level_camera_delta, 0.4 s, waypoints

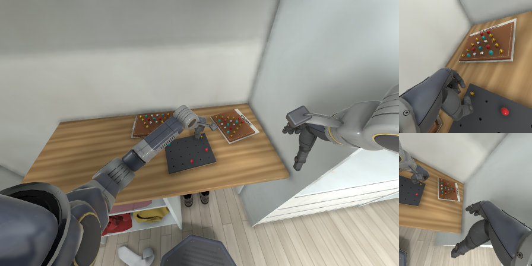R 246 322 236, 0 100 0, 18 0 98, 96, tips 15 -12 123, 21 106 124, 4 106 125, -13 107 122, -28 104 102. L 4 577 502, 0 100 0, -38 0 -93, 11, tips 17 -28 107, 18 -65 108, 7 -43 74, -10 -40 66, -22 -39 59. Base. Camera 620, 0 75 66, 100 0 0

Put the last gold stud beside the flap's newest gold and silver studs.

R500500500500500500500 L501511498500500500501t500500500i500500500m500500500r500500500l500500500 B500500500
